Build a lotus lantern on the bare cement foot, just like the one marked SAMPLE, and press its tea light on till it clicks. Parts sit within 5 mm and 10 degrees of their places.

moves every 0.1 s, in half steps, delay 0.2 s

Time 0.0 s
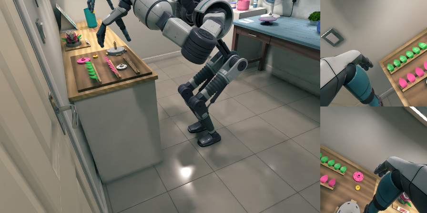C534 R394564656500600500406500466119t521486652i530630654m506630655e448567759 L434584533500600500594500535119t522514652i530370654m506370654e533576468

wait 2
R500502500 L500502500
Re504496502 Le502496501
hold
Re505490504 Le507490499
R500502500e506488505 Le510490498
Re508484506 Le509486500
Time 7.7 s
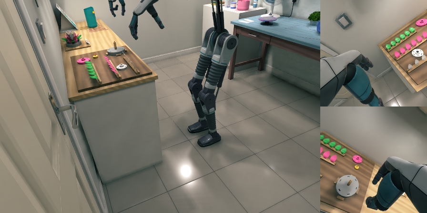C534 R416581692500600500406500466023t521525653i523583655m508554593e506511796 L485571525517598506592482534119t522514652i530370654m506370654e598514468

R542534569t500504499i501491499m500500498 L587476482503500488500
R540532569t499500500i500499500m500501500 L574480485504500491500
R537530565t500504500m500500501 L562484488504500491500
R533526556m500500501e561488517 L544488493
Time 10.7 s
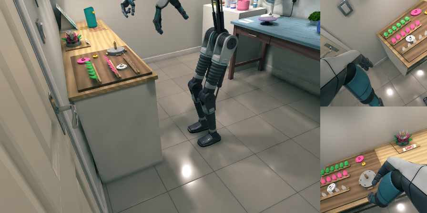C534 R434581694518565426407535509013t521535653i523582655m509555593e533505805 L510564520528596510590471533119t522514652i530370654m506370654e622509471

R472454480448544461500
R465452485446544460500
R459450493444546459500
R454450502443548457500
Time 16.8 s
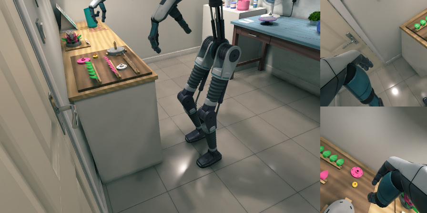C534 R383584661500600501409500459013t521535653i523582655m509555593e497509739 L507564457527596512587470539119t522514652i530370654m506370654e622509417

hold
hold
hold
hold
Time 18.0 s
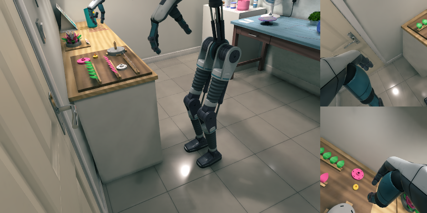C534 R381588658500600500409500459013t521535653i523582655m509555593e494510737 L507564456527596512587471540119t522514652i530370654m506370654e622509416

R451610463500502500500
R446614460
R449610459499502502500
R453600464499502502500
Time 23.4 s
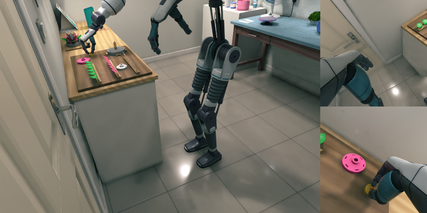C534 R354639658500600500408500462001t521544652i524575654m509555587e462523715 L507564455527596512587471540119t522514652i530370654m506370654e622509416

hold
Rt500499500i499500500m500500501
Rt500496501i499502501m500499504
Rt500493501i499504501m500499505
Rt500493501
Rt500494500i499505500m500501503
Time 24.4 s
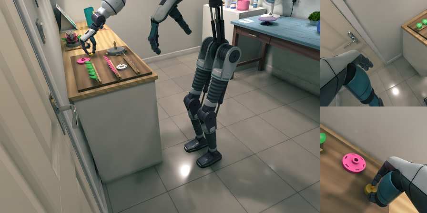C534 R354639658500600500408500462012t521535653i523579655m509555593e462523715 L507564455527596512587471540119t522514652i530370654m506370654e622509416

hold
Ri500501500
Rt500501500
Ri500499500
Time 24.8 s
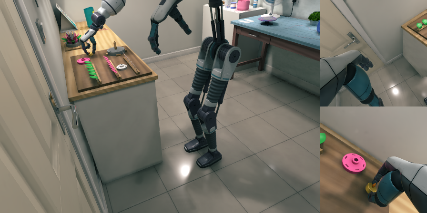C534 R354639658500600500408500462012t521536653i523582655m509555593e462523715 L507564455527596512587471540119t522514652i530370654m506370654e622509416

hold
R500500500
R500490500i500499500
R503478499
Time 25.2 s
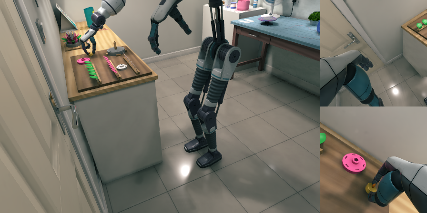C534 R354639658500600500408500462011t521536653i523581655m509555593e462523715 L507564455527596512587471540119t522514652i530370654m506370654e622509416

R515462496i500499500
R530454493
R538458490
R534468490
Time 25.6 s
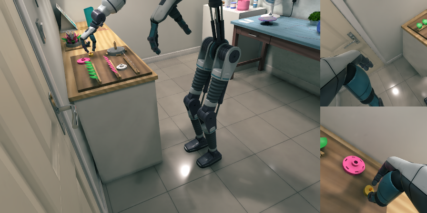C534 R357632657500600500408500462011t521536653i523580655m509555593e466520719 L506564455527596512587471540119t522514652i530370654m506370654e622509416

R521484494
R506496496
hold
hold
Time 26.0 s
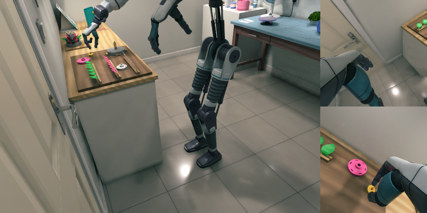C534 R362628656500600500408500462011t521536653i523580655m509555593e469518722 L507564455527596512587471540119t522514652i530370654m506370654e622509416

hold
Rt500495501i500507501m499500504
Rt499480503i502523503m498506526
R500500500t500467502i506536502m498533552
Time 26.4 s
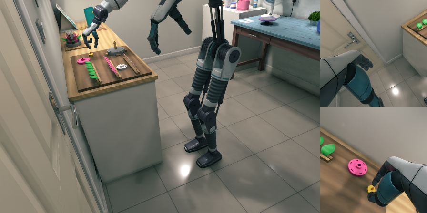C534 R362628656500600500408500462012t521536653i523581655m508555594e469518722 L507564455527596512587471540119t522514652i530370654m506370654e622509416

Rt500458497i506536498m501562552
Rt501469496i507525496m502565531
Ri506514496m501535508
Rm501519500
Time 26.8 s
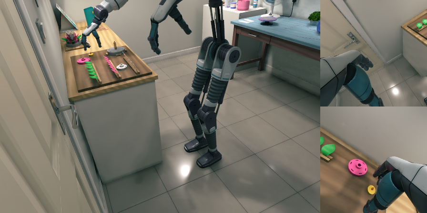C534 R362628656500600500408500462105t521493653i530623656m508611654e469518722 L507564455527596512587471540119t522514652i530370654m506370654e622509416

hold
Rt500499500
R500498500t500501500i500502499m500497500
R499484497t500504501i500499499m500495500
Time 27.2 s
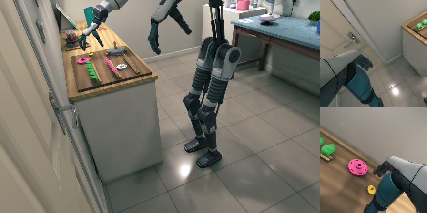C534 R362628656500600500408500462119t522486652i534624655m509630654e469518722 L507564455527596512587471540119t522514652i530370654m506370654e622509416

R496468494t500507501m500495500
R487450480t500506501i500502498m500496500
R476444462i500504498
R464456433i501505498
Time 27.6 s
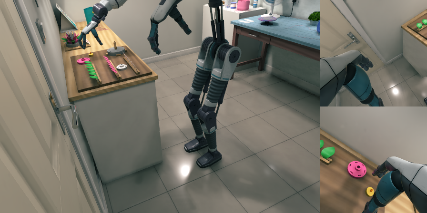C534 R361622654500600500408500462109t521492653i533618657m509624654e470517723 L507564456527596512587471540119t522514652i530370654m506370654e622509416

R453476414t500498500i501509497e442504454
R449500408t500499500i501508498m500499500e432508442
R449518417t500498499i500508498m500499500
R464546438t500502500i500502499m501500500
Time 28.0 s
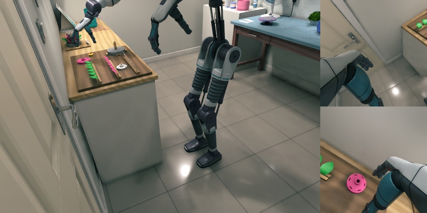C534 R352616638500600500408500462110t521492653i534622656m509622654e459518714 L507564455527596512587471540119t522514652i530370654m506370654e622509415

R479562461m500501500
R492562485i500497500
R497548496t500502500i500502499m500499500
R501526503t500502500i500502500m500498500
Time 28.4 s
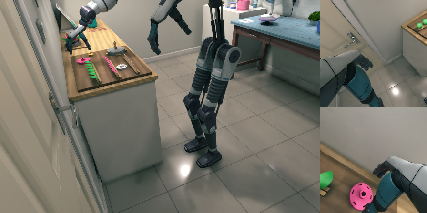C534 R346626629501600500408501462108t522494653i533623655m509623654e451523705 L506564455527596512587471540119t522514652i530370654m506370654e622509415

R502510501t500499500i500499500m500499500
Ri500497500m500501500
hold
hold
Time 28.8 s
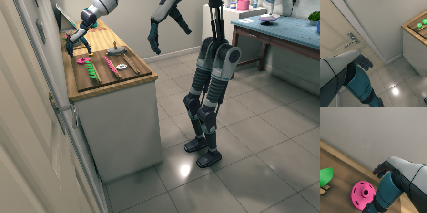C534 R346630629500600500408500462107t522494653i533622655m509621654e450525704 L507564456527596512587471540119t522514652i530370654m506370654e622509416

R504512497
R507524495
R509538495
R504544495e493512488
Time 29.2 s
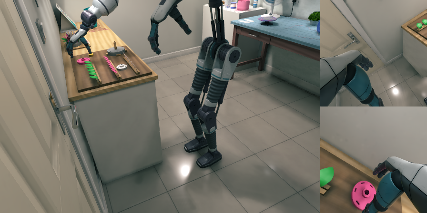C534 R347632628500600500408500462108t521494653i533622655m509622654e450526704 L507564456527596512587471540119t522514652i530370654m506370654e622509415

R502544496e491512487
R500536500e493512488
R502526501
R498512499
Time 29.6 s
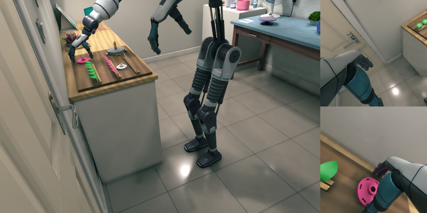C534 R348641628500600500408500462108t521494653i533622655m509622654e449529701 L507564455527596512587470540119t522514652i530370654m506370654e622509415

R500508500
R502506501
hold
Rt500501500i500499500m500498501
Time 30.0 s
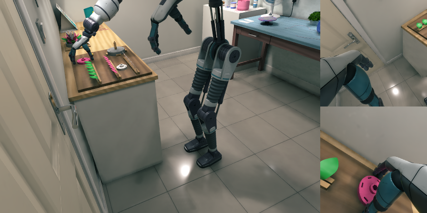C534 R348642628499600500408499462109t521494653i533622655m509623654e448529700 L507564455527596512587471540119t522514652i530370654m506370654e622509416

Rt500504500i500496500m500494501
Ri500496500
Rt500504500i500496500m500495500
Rt500504500i500496500m500495500
Rt500504500i500496500m500495500
Rt500505500i500496500m500494500
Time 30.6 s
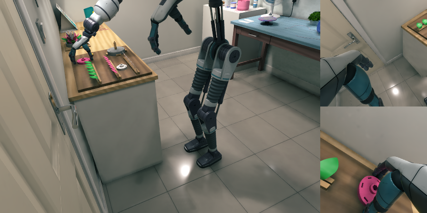C534 R348642628499600500408499462101t522497653i533617655m509620654e448530700 L507564455527596512587471540119t522514652i530370654m506370654e622509416

Rt500505500i500496500
Rt500505500i500496500m500494501
Rt500506500i500496500m500494501
Rt500501500i500501500
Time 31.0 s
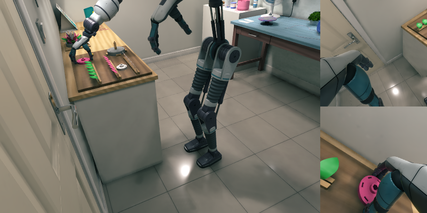C534 R348642628500600500408500462094t521501653i533612655m509617654e448529700 L507564455527596512587471540119t522514652i530370654m506370654e622509416

Rm500495500
Rm500495500
Rm500495500
Rm500495500
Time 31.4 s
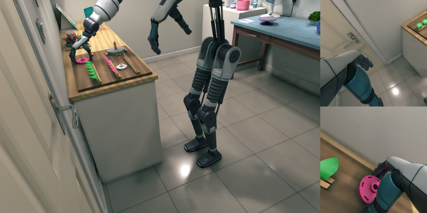C534 R347642627499600500408499461091t521502653i533613655m509613654e448529700 L507564455527596512587471540119t522514652i530370654m506370654e622509416

hold
Rt500503500m500499500
Rt500507501i500498500m500498500
Rt500511501i500496500m500496500
Rt500511501m500495500
Ri500496500
Rm500494500
hold
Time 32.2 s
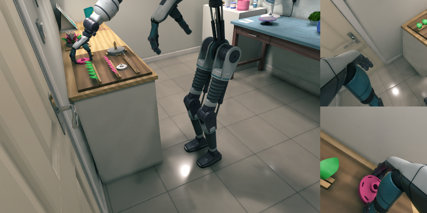C534 R348642628500600500408500462088t521504653i534612654m509612654e448529700 L507564455527596512587471540119t522514652i530370654m506370654e622509416

hold
R501500503
R501492503
R499470502
R500444500
R504420502
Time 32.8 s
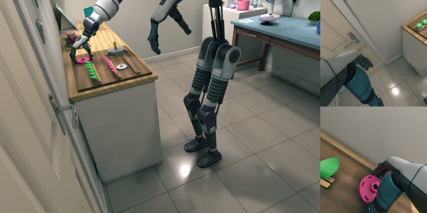C534 R348640628500600500408500462088t521504653i534612654m509612654e449528701 L506564456527596512587471540119t522514652i530370654m506370654e622509416

R509410509500498500500
R523416520500494500500
R540432537498490499500
R558456555499486497500
